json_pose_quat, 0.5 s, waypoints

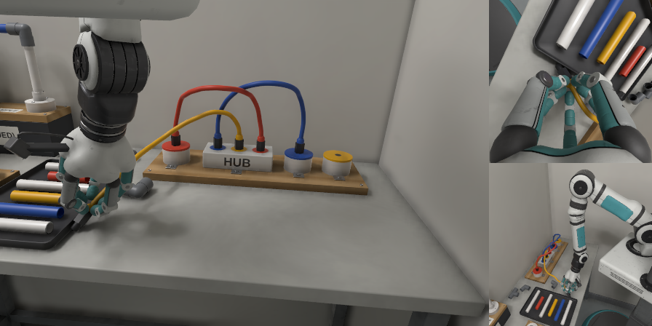R 334 245 44, 4 41 -91, 99 9 8, 18, tips 0 -16 146, 14 -5 146, 12 13 147, -12 13 147, -15 -5 146. Base. Camera 42 -190 321, 82 42 -39, 47 -88 4
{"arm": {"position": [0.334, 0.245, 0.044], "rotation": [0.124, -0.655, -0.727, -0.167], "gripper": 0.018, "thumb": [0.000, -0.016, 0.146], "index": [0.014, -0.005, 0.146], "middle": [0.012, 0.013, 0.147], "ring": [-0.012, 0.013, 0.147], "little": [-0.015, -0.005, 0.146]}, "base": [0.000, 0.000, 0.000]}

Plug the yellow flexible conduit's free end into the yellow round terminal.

{"arm": {"gripper": 0.002, "thumb": [0.000, -0.016, 0.147], "index": [0.015, -0.005, 0.147], "middle": [0.009, 0.013, 0.147], "ring": [-0.009, 0.013, 0.147], "little": [-0.016, -0.005, 0.146]}}
